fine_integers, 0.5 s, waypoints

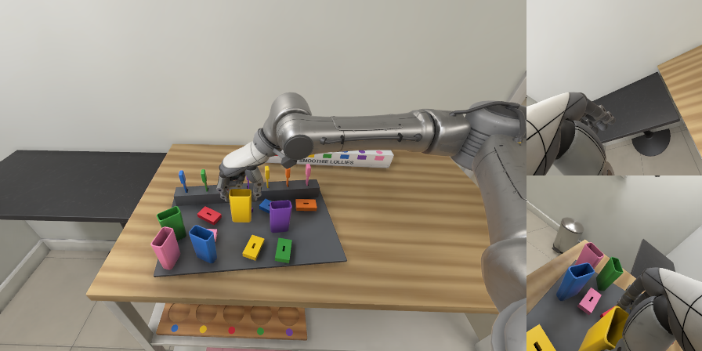R 567 -110 927, 0 0 -100, 33 94 0, 29, tips 13 19 134, 16 81 135, 7 47 76, -11 43 68. L 562 353 1127, 0 0 -100, -100 0 0, 104, tips 9 10 133, 25 -112 135, 7 -113 135, -11 -113 131. Base. Head -18 39. Camera 137 -26 1352, 73 -24 -63, -31 -95 0
56713,-11043,92693,5213,30950,2,2884,1338,1878,13376,1609,8081,13518,685,4683,7619,-1068,4347,6806,56156,35304,112726,22203,-22202,-30,10370,877,990,13309,2491,-11247,13484,651,-11255,13531,-1136,-11315,13132,0,0,0,-3185,6831

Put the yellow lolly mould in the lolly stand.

61756,-17208,99985,9870,29813,-24,1428,1579,4830,12690,1968,5175,12721,687,4691,7033,-1068,4465,6210,56119,35329,112745,22213,-22212,-16,10370,877,990,13310,2492,-11247,13485,651,-11255,13531,-1136,-11315,13132,-3,-5,4,-3159,6842
